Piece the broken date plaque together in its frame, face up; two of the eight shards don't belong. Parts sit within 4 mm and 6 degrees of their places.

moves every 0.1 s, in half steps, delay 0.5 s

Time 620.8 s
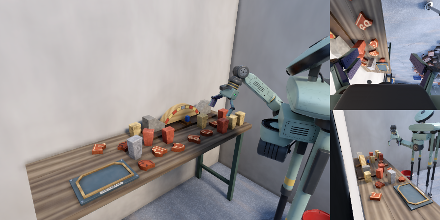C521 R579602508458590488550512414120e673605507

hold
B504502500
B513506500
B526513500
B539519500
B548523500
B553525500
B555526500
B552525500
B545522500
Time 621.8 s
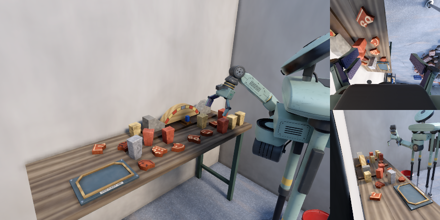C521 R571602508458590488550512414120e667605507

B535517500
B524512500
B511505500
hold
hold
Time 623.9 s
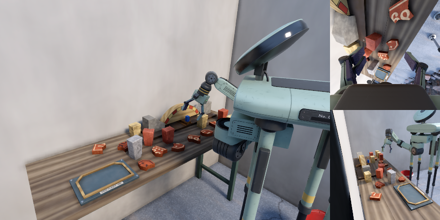C521 R543615525460592506575536445099e638609496

R562576567521454466500e488562493
R550568554516462470500e494544490
R533552536509476480500e491534495
R519534519504486488500
R507516508
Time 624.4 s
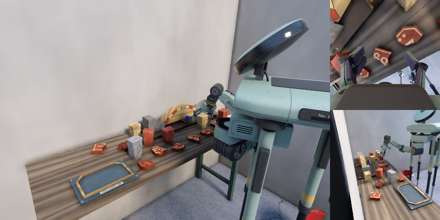C521 R564637548475594525597525506099e641631490

hold
R498500499501500498500
R498500499
R500502500
R499510502500502500500
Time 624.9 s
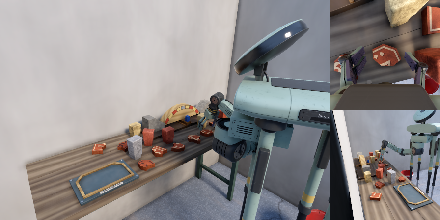C521 R576653560487595530593501537099e639642488

R499520502
R499528502e491530495
R500530500500500500493e491536491
R498522499e489530494
R500512500e490522497
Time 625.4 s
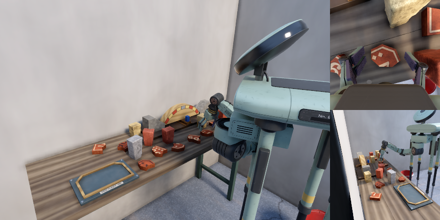C521 R576653561488595530593500538099e639643488

R500506500e493514501
hold
hold
R500498500500500500481
hold
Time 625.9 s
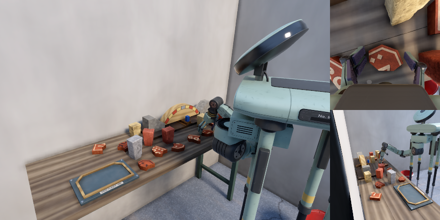C521 R576660561488595530593500537093e637649487

hold
hold
hold
hold
hold
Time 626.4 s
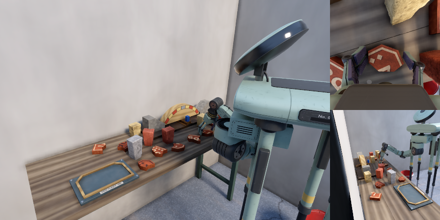C521 R576661561488595530593500537092e636651487

hold
R498486499e508480502
R494468494e511462508
R472444480e519432515
R446430462502502501500e524398519
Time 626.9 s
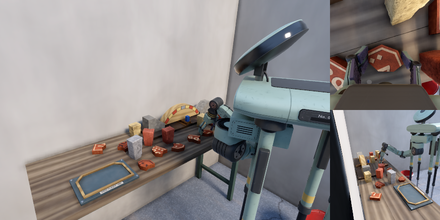C521 R576660561488595530593500537082e636651487

R423432445e521372520
R407440432499502502500e508364523
R397450425497502501500e483386536
R394456423497502501500e465394540
R390460421499502502500e450408546
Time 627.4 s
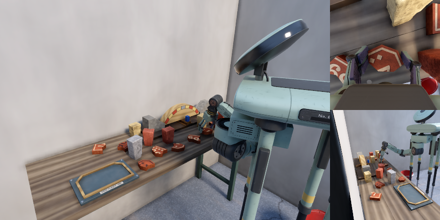C521 R573654559488594530593500537082e639643489

R395464424499504502500e436430552
R392468422e416442560
R391470424500502500500e405442558
R391470424500502500500e394442555
R390470421499502502500e384444547
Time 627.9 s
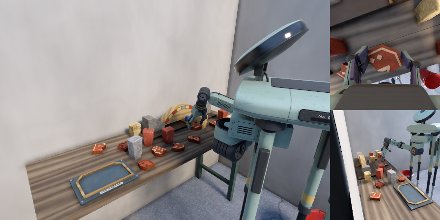C521 R549639541489595531594500534082e637610497

R392474422499504502500e379442535
R390476421e369442525
R389478423500502500500e362462521
R389480423501502503500
R390484421499502502500
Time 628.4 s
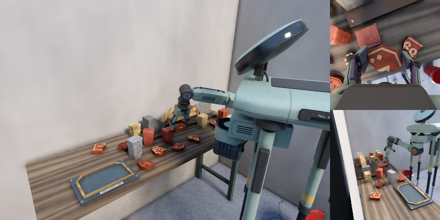C521 R520631520490595531595499532082e614593511

R392486422499502502500
R392488422499504502500e368468471
R388492420e368472459
R386498421501502503500e361506460
R391506424501502503500e366526458
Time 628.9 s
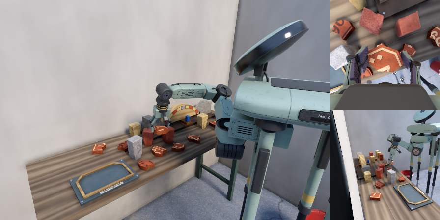C521 R491625499491595531596500529082e578580517

R391520424e373524446
R396534427502502501500e390520439
R417558442e414530452
R439580461499502502500e439540470
R466600479e464548492
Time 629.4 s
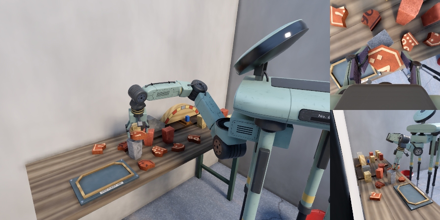C521 R462622477492595531597500525082e541574509

R488602493e484552509
R499582502e493540512
R501550503e500524509
R501522503e500510504
hold
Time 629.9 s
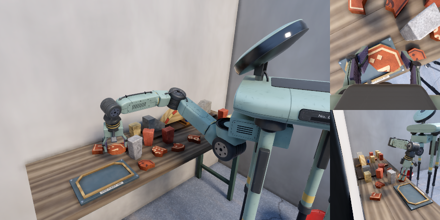C521 R438635460493594532597499523082e514582495

hold
hold
R503504495
R505510491
R503516495
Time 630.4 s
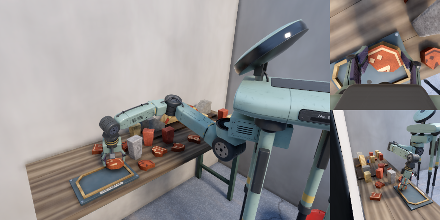C521 R437653459493595532597500523082e511590497

R501518498
R501514503
R500508504
hold
R501500503
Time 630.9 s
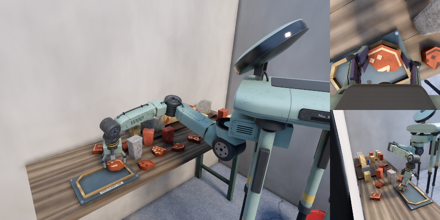C521 R437655458493595532597500523082e511591497

hold
hold
hold
hold
hold
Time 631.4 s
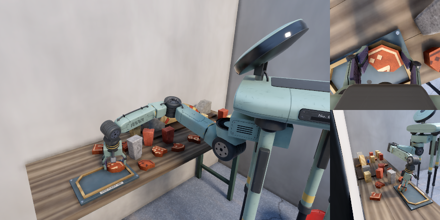C521 R437657459493595532597500523082e511593497

R502500501
hold
hold
R502500501500500500510
R502500501500500500509
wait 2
R498492499
R500478500
R508464498
